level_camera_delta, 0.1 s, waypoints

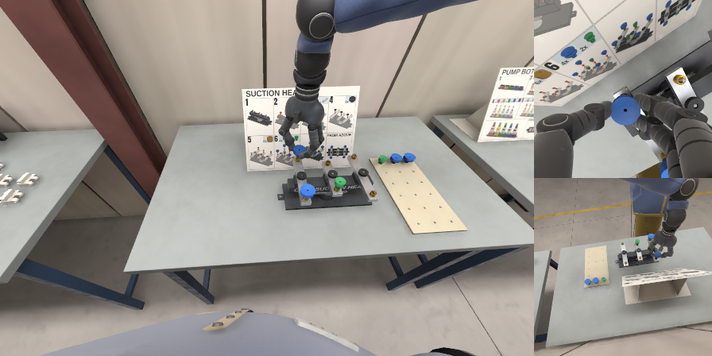R 102 420 491, 1 100 0, 83 -1 -56, 23, tips 0 -23 176, 15 23 177, -15 22 177. Base. Camera 578, 0 76 65, 100 0 0

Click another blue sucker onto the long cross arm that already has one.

R500508500500501499485t500523490i500481493m500482493 B500500500
